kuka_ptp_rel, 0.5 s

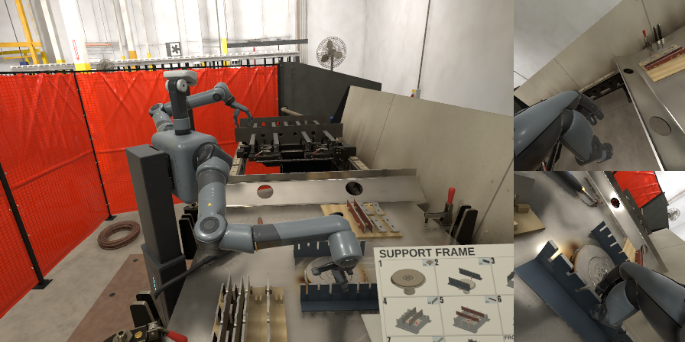R joints -44 49 49 96 99 -81 -96, 218 -649 71, 17 -20 -96, 60 80 -6, 10, tips 17 32 123, 25 60 125, 6 59 124, -13 42 58. L joints 75 101 -45 126 103 -69 28, 515 240 425, 0 -1 -100, -92 39 0, 45, tips 17 -16 123, 26 -78 125, 6 -77 125, -15 -78 121. Torso joints 807. Base. Camera -410 -1058 714, 58 75 -34, 78 -63 -5

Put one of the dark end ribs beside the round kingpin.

R: PTP_REL {A1 -0.91, A2 0.32, A3 1.97, A4 1.30, A5 0.78, A6 -1.19, A7 1.24}
R: GRIP(13.2)
R: SET_thumb({thumb_x -0.1, thumb_y 1.4, thumb_z 0.2})
R: SET_ring({ring_x 0.2, ring_y -1.3, ring_z 5.5})
L: PTP_REL {A1 -0.03, A2 0.12, A3 0.01, A4 0.03, A5 0.08, A6 0.07, A7 -0.06}
